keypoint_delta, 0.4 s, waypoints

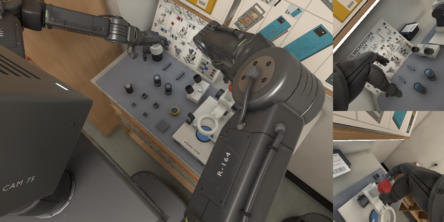R 187 623 375, 3 100 3, 90 -1 -44, 46, tips 12 11 104, 20 70 105, 6 68 105, -8 34 52, -18 33 47. L -76 697 567, 9 100 4, -85 10 -51, 80, tips 13 7 104, 20 -86 105, 5 -85 105, -8 -34 55, -17 -33 50. Base. Camera 883, -4 91 42, 100 5 0

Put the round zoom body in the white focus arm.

R507470470504502479508498521t500499500i500498500m500500500r500500503l500500501 L505549597522494462438510530t500500500i500500500m500500500r500500500l500500500 B500500500
